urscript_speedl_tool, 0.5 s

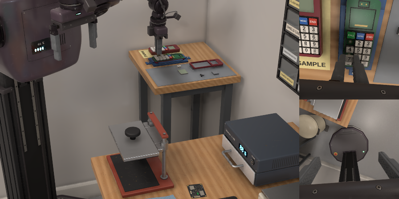R -206 523 1267, 0 100 0, -71 0 -71, 110. L 31 835 1999, 0 100 0, 30 0 -96, 13. Base. Camera 880, 0 47 88, 100 1 0

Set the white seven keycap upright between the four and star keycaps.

speedl(in_tool([0.000, 0.000, 0.000, 0.00, 0.00, 0.00]), a=5) # right
rq_move(0) # right
speedl(in_tool([0.000, 0.000, 0.016, 0.00, 0.00, 0.00]), a=5) # left
rq_move(234) # left
set_base([0.000, 0.000, 0.000])
